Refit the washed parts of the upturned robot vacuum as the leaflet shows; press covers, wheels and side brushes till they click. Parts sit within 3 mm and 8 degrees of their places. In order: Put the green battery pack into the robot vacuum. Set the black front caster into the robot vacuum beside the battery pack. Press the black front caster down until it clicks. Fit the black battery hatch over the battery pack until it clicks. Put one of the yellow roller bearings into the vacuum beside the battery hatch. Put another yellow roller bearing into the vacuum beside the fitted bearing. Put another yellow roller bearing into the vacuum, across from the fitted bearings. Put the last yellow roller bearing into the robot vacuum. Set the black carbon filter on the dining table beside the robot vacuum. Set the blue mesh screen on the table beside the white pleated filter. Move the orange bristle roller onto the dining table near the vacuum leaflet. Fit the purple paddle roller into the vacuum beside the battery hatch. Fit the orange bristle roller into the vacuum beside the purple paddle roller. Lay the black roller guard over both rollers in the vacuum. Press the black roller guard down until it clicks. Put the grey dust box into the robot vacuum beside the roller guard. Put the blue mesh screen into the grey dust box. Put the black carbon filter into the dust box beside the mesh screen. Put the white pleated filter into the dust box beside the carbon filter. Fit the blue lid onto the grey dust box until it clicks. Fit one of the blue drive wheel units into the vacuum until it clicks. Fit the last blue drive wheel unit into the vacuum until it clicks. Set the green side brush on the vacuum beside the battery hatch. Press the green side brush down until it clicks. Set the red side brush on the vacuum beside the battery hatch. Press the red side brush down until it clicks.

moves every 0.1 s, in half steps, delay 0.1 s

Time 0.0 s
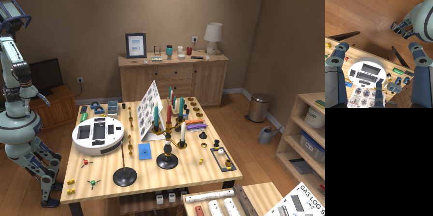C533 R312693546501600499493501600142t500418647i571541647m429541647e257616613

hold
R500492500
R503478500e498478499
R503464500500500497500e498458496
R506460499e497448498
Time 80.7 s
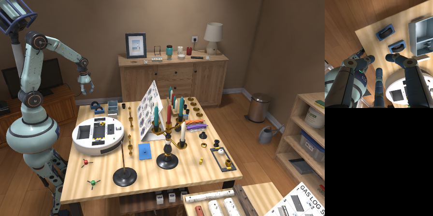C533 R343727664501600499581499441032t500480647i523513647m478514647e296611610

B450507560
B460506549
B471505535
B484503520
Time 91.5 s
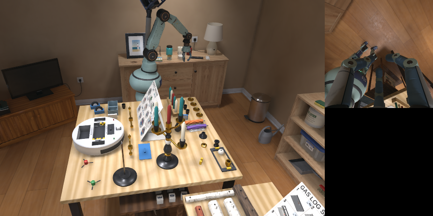C533 R572727848500600499545499411032t500480647i523513647m478514647e513611820

B558507484
B555507485
B553506485
B550506486
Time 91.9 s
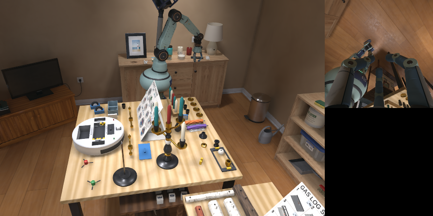C533 R599727846500600499541499409032t500480647i523513647m478514647e538611820

B547506487
B544506488
B541505489
B539505490
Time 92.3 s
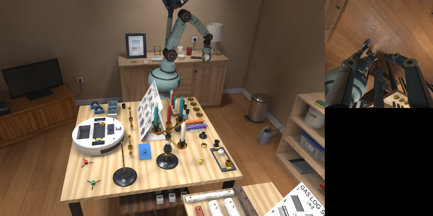C533 R620727842500600499537499407032t500480647i523513647m478514647e558611819

B535504490
B531504491
B528504492
B525503493
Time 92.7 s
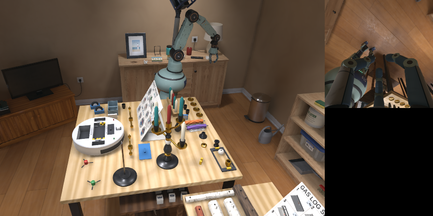C533 R636727839500600499534499406032t500480647i523513647m478514647e572611818

B521503494
B517502496
B513502497
B510501497
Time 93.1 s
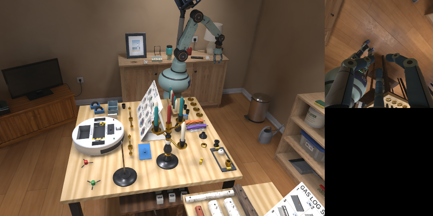C533 R645727838500600499533499406032t500480647i523513647m478514647e580611818

B506501498
hold
hold
hold
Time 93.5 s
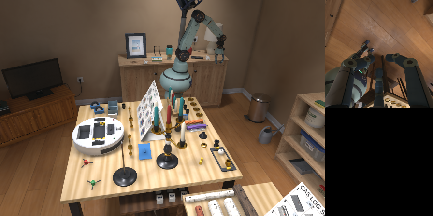C533 R648727837500600499532499405032t500480647i523513647m478514647e582611817

hold
hold
hold
B501501498
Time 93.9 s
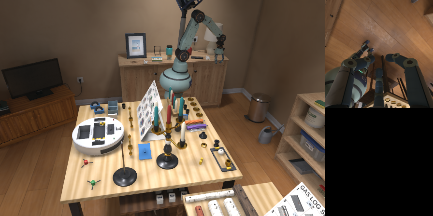C533 R647727837500600499532499405032t500480647i523513647m478514647e582611817

B503502495
B505503491
B508504486
B510506481
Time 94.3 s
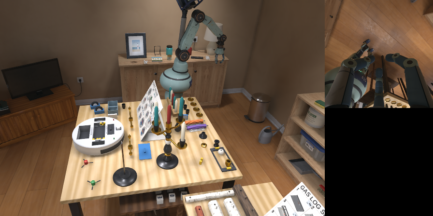C533 R649727836500600499531499405032t500480647i523513647m478514647e584611818

B512508478
B515509474
B517510470
B519511466
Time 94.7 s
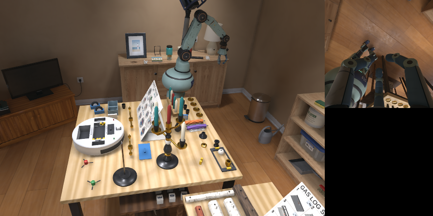C533 R657727831500600499524499403032t500480647i523513647m478514647e591611818

B522512462
B524513459
B526514455
B528515451
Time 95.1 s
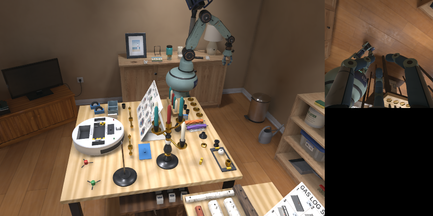C533 R669727822500600499512499401032t500480647i523513647m478514647e603611816

B530516447
B532517444
B533518442
B535519439
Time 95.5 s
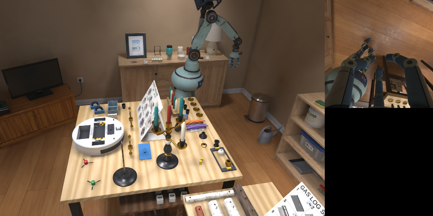C533 R684727807500600499496499400032t500480647i523513647m478514647e618611812

B537520435
B539521432
B540522430
B542522428
